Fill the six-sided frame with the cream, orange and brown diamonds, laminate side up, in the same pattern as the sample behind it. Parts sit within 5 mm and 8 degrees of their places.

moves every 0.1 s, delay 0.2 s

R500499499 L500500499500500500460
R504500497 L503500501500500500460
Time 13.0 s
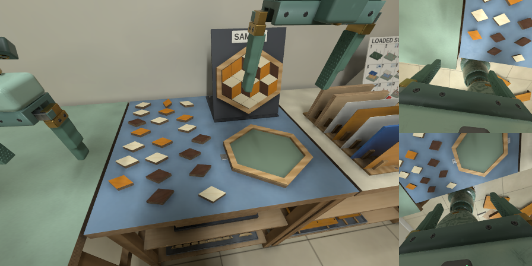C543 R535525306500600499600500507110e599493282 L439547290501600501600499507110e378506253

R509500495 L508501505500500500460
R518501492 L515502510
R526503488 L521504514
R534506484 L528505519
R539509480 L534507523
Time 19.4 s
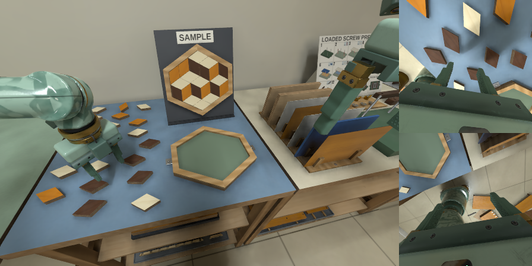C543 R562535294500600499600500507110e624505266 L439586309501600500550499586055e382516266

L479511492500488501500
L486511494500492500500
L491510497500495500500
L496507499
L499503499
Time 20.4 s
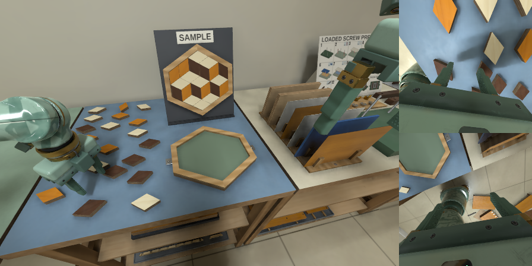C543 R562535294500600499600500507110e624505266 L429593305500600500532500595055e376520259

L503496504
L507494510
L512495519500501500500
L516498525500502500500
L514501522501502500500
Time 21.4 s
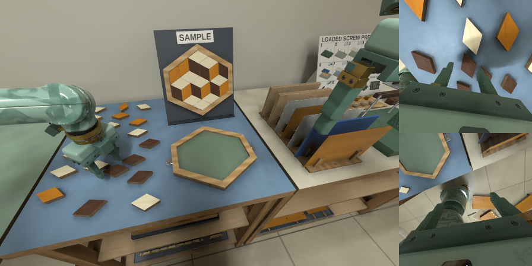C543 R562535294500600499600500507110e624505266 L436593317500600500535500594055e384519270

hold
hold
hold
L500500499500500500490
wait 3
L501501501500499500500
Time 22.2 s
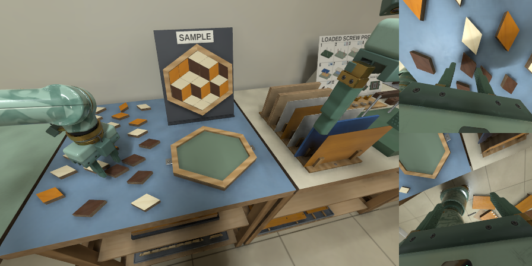C543 R562535294500600499600500507110e624505266 L436593317500600500535500594045e384519270

L504504504
L504506504500499500500
L502506502500499500500
L501507500
L500508499
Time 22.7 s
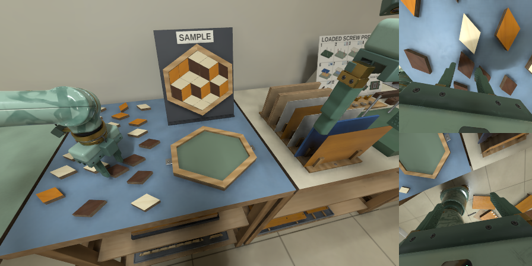C543 R562535294500600499600500507110e624505266 L437596318500600500533500594045e386520272

L500506500
hold
L500500499
hold
hold
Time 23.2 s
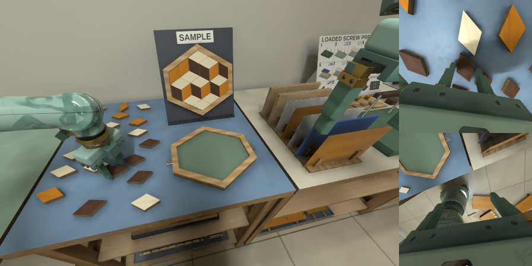C543 R562535294500600499600500507110e624505266 L438598318500600500533500594045e386521273

L500499500500500500460
L500499500500500500460
L500500500500500500490
L500500499500500500490
L501496499500500500490
L501490500
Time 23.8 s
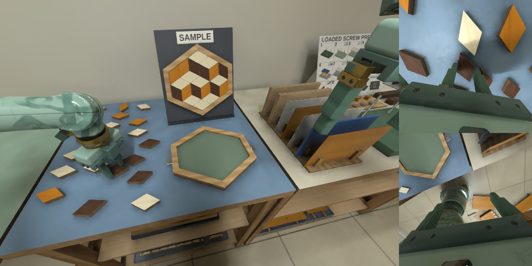C543 R562535294500600499600500507110e624505266 L438598318500600500533500594037e386521273

L505482500500503500500
L512474501500507500500
L520475501500511500500
L528482502500514500500
L532490502500517500500
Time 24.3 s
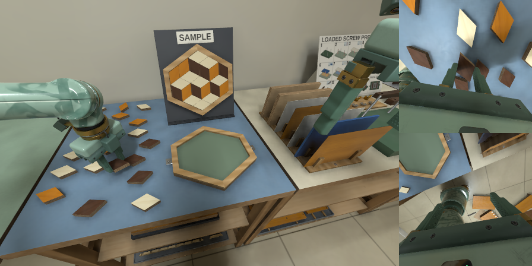C543 R562535294500600499600500507110e624505266 L443589319500600500542500591037e389516274

L533496503500518500500
L534499502500518499500
L534500502500518499500
L533500502500517500500
L533500502500517500500
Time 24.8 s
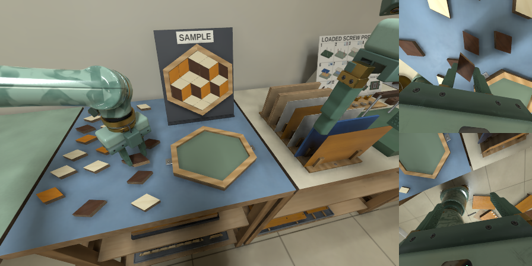C543 R562535294500600499600500507110e624505266 L461586320500600500569500572037e401515283

L533499503500518500500
L533499502500518499500
L534500502500518499500
L534500502500518500500
L531500502500516500500
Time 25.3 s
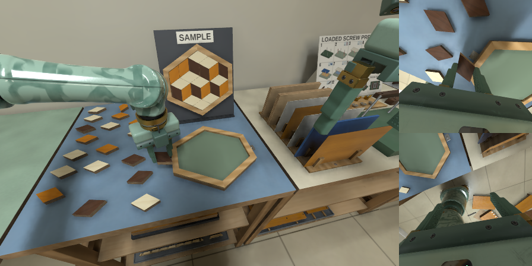C543 R562535294500600499600500507110e624505266 L479586322500600500589500545037e415517291

L526501501501514499500
L519502501501511499500
L513503501500507500500
L508502500500504500500
L504501500
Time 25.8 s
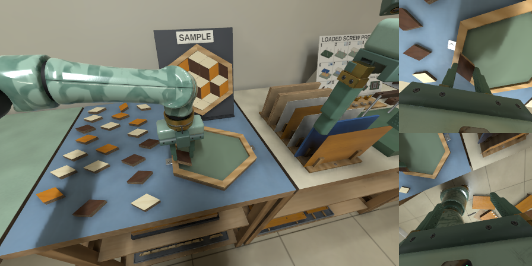C543 R562535294500600499600500507110e624505266 L492587322500600500598500522037e426520295

L501501499
hold
L500500500
hold
L500499499500501500500
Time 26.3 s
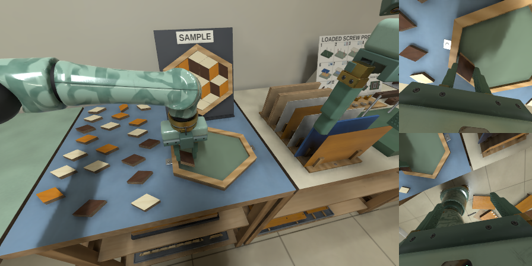C543 R562535294500600499600500507110e624505266 L493588322500600500598500521037e427521295

hold
hold
hold
L498506500
L497512499
L498512499
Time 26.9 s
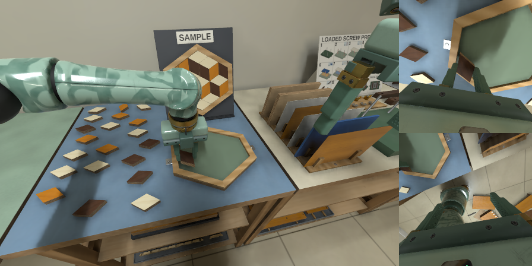C543 R562535294500600499600500507110e624505266 L493588323500600500598500520037e427522296

L499509499
L500507499
L500506498
L500505497
L499503496
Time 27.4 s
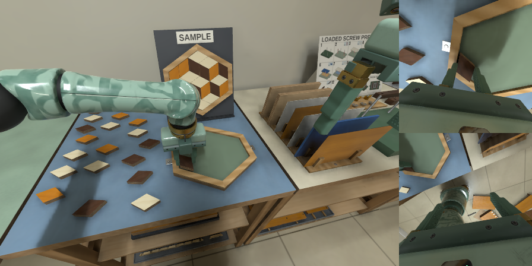C543 R562535294500600499600500507110e624505266 L492594322500600500598500520037e426524296

hold
L500500498
hold
hold
L499500499500500500518
hold
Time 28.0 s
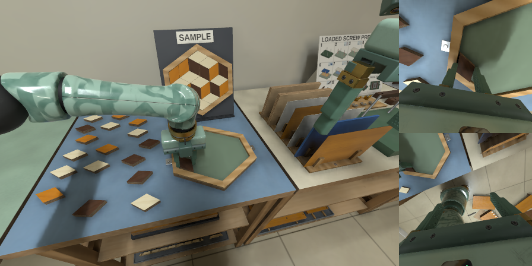C543 R562535294500600499600500507110e624505266 L492595322500600500598500520037e426525296

hold
L500499499
L500498499
L498493499
L494488499500498500500
L484485499500495500500
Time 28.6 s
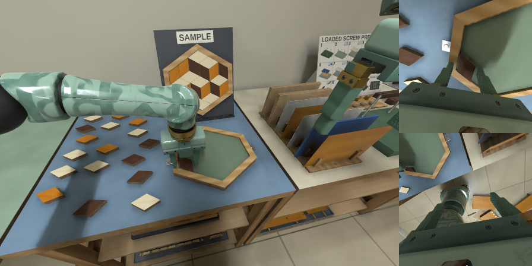C543 R562535294500600499600500507110e624505266 L492595321500600500598500520055e425524296

L472486499500492500500
L461489498500489500500
L453494497499487500500
L450497497499486501500e459500481
L449499497500486501500e460502479
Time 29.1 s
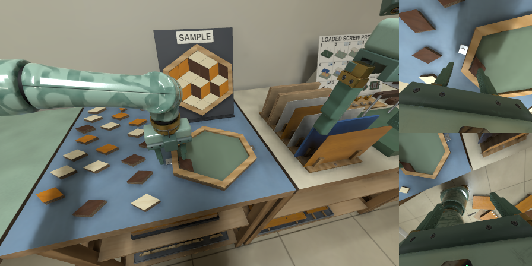C543 R562535294500600499600500507110e624505266 L478588321501600501594499534055e411519290

L450500497500486500500
L450500496500486500500
L449499496500486501500
L449499497499485501500
L450500497499485500500
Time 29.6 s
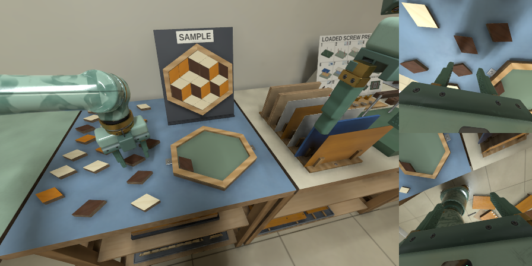C543 R562535294500600499600500507110e624505266 L450588320501600501582499558055e390520276

L450500497500486500500
L450500497500486501500
L450499497500486501500
L450500497500486501500
L451502497500486501500
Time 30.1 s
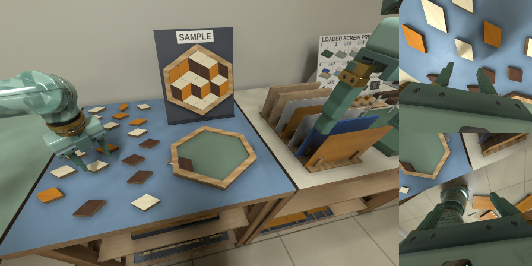C543 R562535294500600499600500507110e624505266 L422588318501600500563500578055e376523261

L457505497500488501500
L466508498500490500500
L478509499500493500500
L488509499500496501500
L495506499
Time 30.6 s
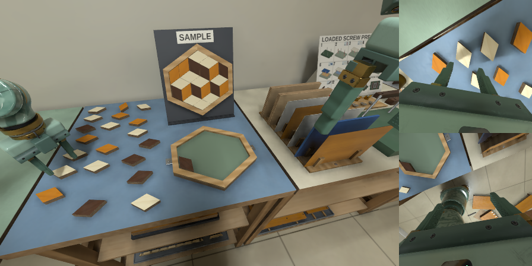C543 R562535294500600499600500507110e624505266 L400591317501600500544500590055e371527251

hold
L500501500
hold
hold
hold
